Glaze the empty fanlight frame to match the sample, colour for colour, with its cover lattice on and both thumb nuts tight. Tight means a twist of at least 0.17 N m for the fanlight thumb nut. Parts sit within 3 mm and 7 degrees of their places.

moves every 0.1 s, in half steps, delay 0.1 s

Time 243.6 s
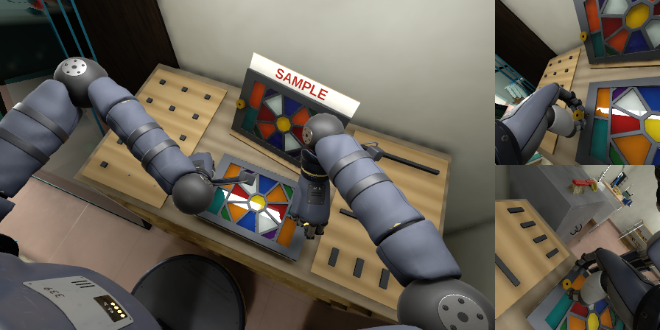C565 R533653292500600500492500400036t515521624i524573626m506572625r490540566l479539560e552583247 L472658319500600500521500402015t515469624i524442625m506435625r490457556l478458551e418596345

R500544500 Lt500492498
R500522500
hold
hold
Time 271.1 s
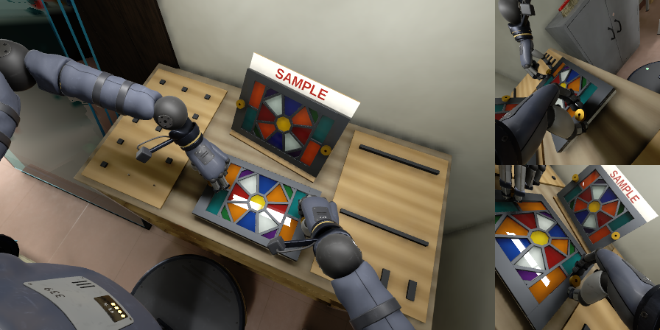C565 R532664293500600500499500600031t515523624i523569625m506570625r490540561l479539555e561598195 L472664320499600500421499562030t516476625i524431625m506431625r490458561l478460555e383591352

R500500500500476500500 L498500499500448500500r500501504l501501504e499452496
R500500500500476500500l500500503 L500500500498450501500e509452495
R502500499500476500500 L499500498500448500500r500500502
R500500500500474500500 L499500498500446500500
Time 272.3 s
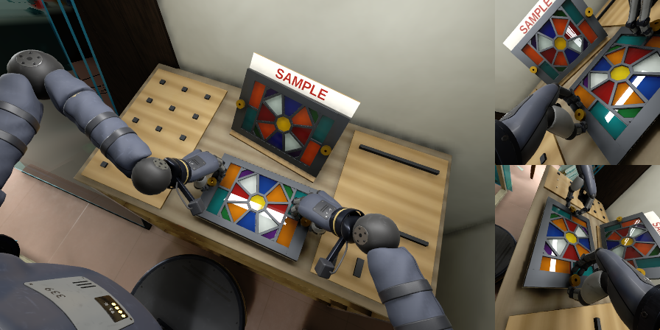C565 R532663292500600500431500572030t515524624i524569625m507569625r490540566l478539559e561598200 L472663320501600499440500420029t515476625i524431625m507431625r490460566l479461560e393597352

R500500500500448500500 L499502498501392504500e611496472
R500500500500450500500 L499500498501392504500e607468467
R500502500500464500500 L500498500501422504500e570474475
R500500500 L500498500501466502500
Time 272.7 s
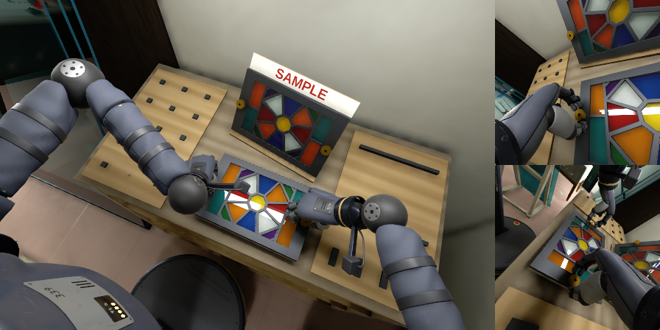C565 R532663293500600501409499542030t515524624i524569625m507569625r490540566l478539559e562599208 L472663320501600500514500401029t515476625i524431625m507431625r490460566l479461560e415598346

hold
L496500499501500502500
hold
hold
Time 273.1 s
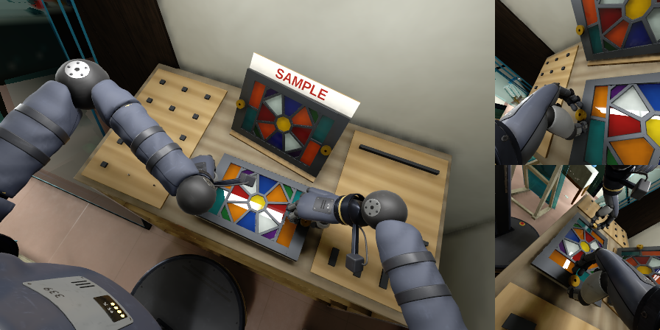C565 R532663293500600500408500539030t515524624i524569625m507569625r490540566l478539559e562600209 L472663320500600500521500402029t515476625i524431625m507431625r490460566l479461560e418597345

hold
L500500500
Le494518502
Le492534500
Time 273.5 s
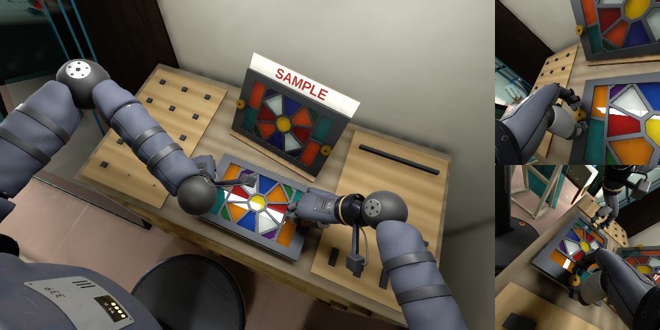C565 R532663293500600500408500539030t515524624i524569625m507569625r490540566l478539559e562600209 L472663320500600500521500402029t515476625i524431625m507431625r490460566l479461560e418597345

Rt500504500i500496500m500495500 Lt500495500i500504500m500504500e488538501
R500500500500502500500t500505500i500495500 L500500500500504500500t500494500i500505500m500505500e488530501
R500500500500508500500i500495500m500494500 L500500500500508500500t500494500i500505500m500505500e492518500
R500500500500518500500t500504500i500495500m500494500 L500500500500516500500t500499500i500505500m500505500
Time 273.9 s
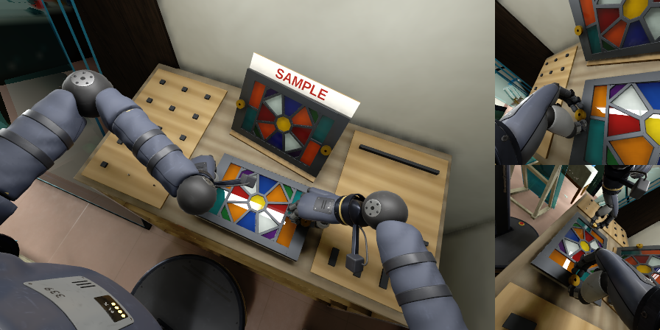C565 R532663293500600500409500540022t515528624i524565625m507565625r490540566l478539559e562599209 L472663320500600500519500402022t515472625i524435625m507435625r490460566l479461560e416604345

R499500498500528500500t500499500i500495500m500494500 L500500500500530500500i500505500m500505500
R499500498500552500500t500500499i499499500m500499500 L500500500499560498500i500505500m500499500
R500500500500574500500t501510497i499496498m499496497r500500499l501500499 L500500500499588498500t500492498i499502499m500502499e436462525
R500500500500578500500t502521494i498493497m499492495r500500497l501500497 L499500498500594500500t501481495i499505498m499506497r500499498l500499498
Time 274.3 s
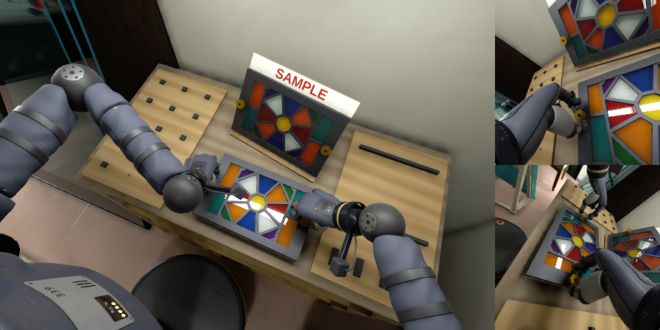C565 R532664293500600500425500566020t515527624i524562626m507562626r490540566l478539559e562599204 L472664320500600500485500401020t515473625i524439626m507437625r490460566l479461560e411602347

R499498498500574500500t504526491i498489496m499488494 L499498498500590500500t502473491i498509496m499512495r500500497l501500497e421462521
R500498500500570500500r500500497l501500497 L500498500499586498500t501474490i498511496m499513494r500500497l501500497
R499498502500570500500t505516496i499493498m500489496r500500497l501501498e497496484 L498498501499582498500i498512496m500514494r500500497l501500497e420468511
R499498502500570500500t507517495i498492498l500501498e497518488 L500498500499582498500t498475490r500500497
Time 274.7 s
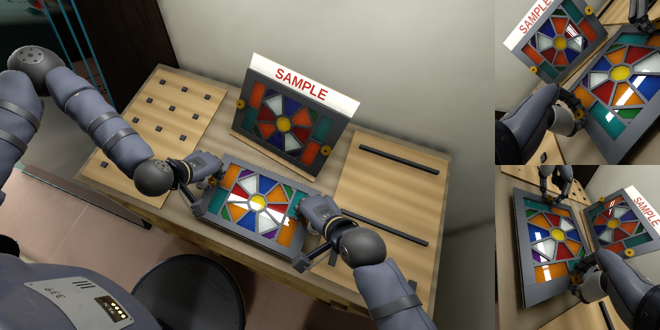C565 R532664292500600499470500595015t511532623i524561625m506562625r490540562l479539556e561597196 L472664320499600500427500431014t518468624i523439625m506438625r490460563l479461557e395595351

R501498502500574500500t509520493i498492497m500487494r500500497l500500498e496538495 L500500500498590501500t497476491r500500497l500500498
R504498501500580500500t511524492i498492497m499486494l500500498 L500500500498596501500t496479492i498511496m500511495r500500497l500500498
R501498502502568499500i498490496r500501497l500501498 L500498500498580499500t495481493i498509497m499510496l500499498e476444497
R498498501501550498500t513523492l500501498e500524523 L498498501498556499500t494478492i498511496m499511496r500499497l500499498
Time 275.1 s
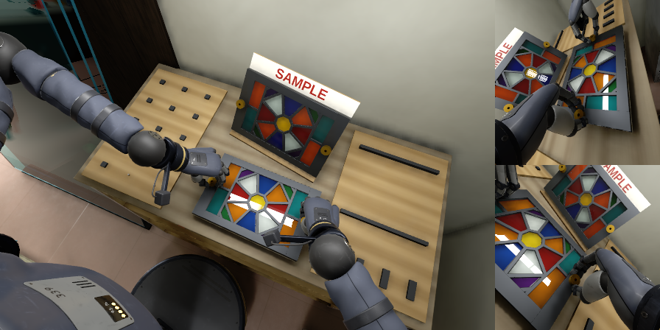C565 R533664293499600500523500597014t509532623i524560625m506560625r490540559l479540553e560602195 L472664319499600500400499490014t520468624i524440625m506439625r490460559l479461554e382586352

R496498501500538500500t514523492i497489496m499491496r500501498 L499498502499544498500t493476491m500512495l500499498
R496498501498536501500 L501498502499540498500t492477491
R494498502498534501500t517522492i497487496r500501499l500501499 L501498504500540500500t491478491m501513494r500499499l500499499e526452490
R490498503500524500500 L501498504500542500500t490477491e514490498
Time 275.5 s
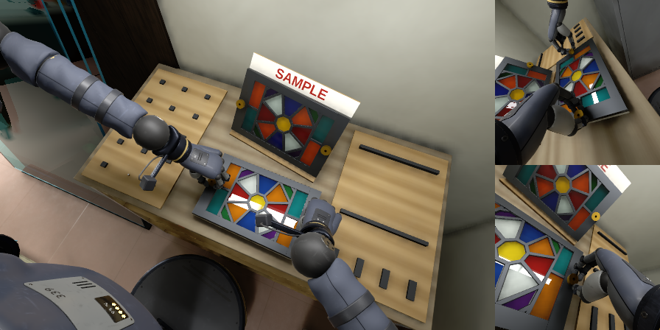C565 R534664292500600500551500586010t508533623i524561625m505556623r490541557l478541551e560606199 L472664319500600500403500523012t522467624i523441625m506439625r490459557l478459552e384576351

Ri498486495m501496498r499501499 L501498504500542500500t488477491r500499499l500499499e488538508
R490498507t516521492i497485494m501499500r499501499 L500498506500544500500e481570512
R490498509498500501500 L500498508498544501500t487477490i500505498m499512495r499498499e480578510
Rt517520492i496484494r500501500 L503498510498546499500e495576506
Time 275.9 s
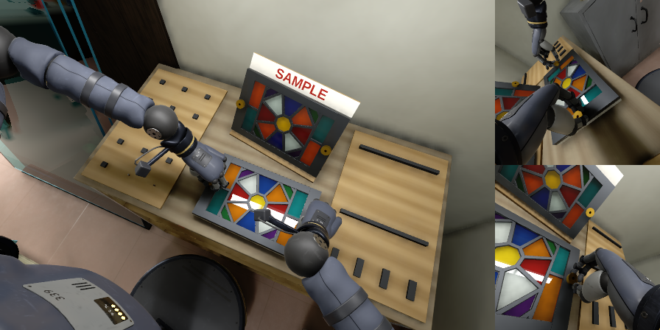C565 R534664292500600501557499582008t509534623i525562625m506553622r490542556l478542551e560607201 L472664319499600501415499553009t522465624i523444624m507439625r490458556l478458551e383581351

L503498510499566498500t496478491i499506498m499511495e515574502
Rt508523491i497485495m500493497 L503498510500590500500t496478491i498506498m499512495
R490498507 L506498507500604500500
L507498508498606501500i499507498m498511495e591524490
